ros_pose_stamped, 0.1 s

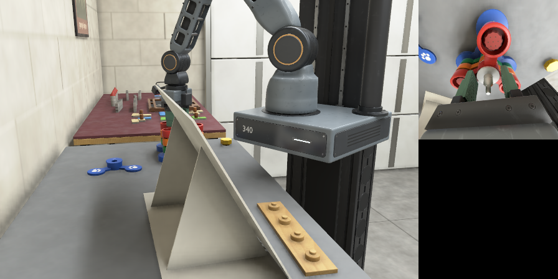R 191 -340 113, 0 0 -100, -96 -27 0, 47. Base. Camera 924 614 360, -65 -72 -25, -74 68 -1
pose: {position: {x: 0.1914, y: -0.3399, z: 0.1127}, orientation: {x: 0.797, y: -0.604, z: 0.002, w: 0.002}}
gripper: {position: 0.0470}
base: {forward: 0.0000, left: 0.0000, turn_left: 0.000}

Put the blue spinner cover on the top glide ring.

pose: {position: {x: 0.1967, y: -0.3408, z: 0.1406}, orientation: {x: 0.791, y: -0.611, z: 0.002, w: 0.002}}
gripper: {position: 0.0610}
